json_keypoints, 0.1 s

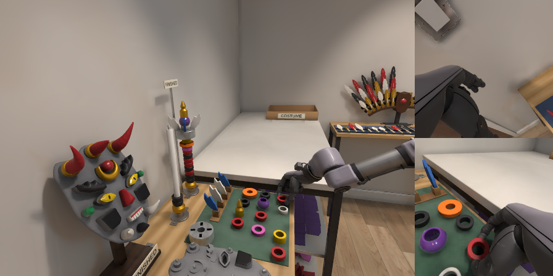R 314 -495 20, 35 24 -91, 45 -89 -6, 20, tips 14 20 124, 22 67 125, 5 43 71, -11 40 63, -27 38 57. L 592 425 282, 0 0 -100, -100 0 0, 96, tips 15 12 123, 26 -105 124, 5 -106 125, -16 -106 122, -40 -102 103. Base. Camera 307 264 500, 35 -89 -30, -94 -34 -6
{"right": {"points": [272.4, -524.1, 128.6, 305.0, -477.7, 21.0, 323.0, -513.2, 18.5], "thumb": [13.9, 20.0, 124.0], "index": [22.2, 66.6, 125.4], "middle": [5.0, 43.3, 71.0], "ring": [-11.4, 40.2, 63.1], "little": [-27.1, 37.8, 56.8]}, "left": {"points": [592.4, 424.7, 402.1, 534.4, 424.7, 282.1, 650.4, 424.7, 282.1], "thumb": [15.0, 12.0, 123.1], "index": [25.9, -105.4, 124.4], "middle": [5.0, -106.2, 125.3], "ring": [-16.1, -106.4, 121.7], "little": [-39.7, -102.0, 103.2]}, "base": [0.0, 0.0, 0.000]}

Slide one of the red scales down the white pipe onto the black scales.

{"right": {"points": [279.0, -522.5, 159.9, 314.4, -482.4, 51.8, 325.8, -504.1, 50.2], "thumb": [17.2, 38.4, 121.1], "index": [21.2, 50.3, 120.5], "middle": [5.0, 43.3, 67.9], "ring": [-11.4, 40.2, 60.7], "little": [-27.1, 37.8, 54.8]}, "left": {"points": [592.3, 424.5, 402.1, 534.3, 424.5, 282.1, 650.3, 424.5, 282.1]}, "base": [0.0, -0.2, 0.000]}
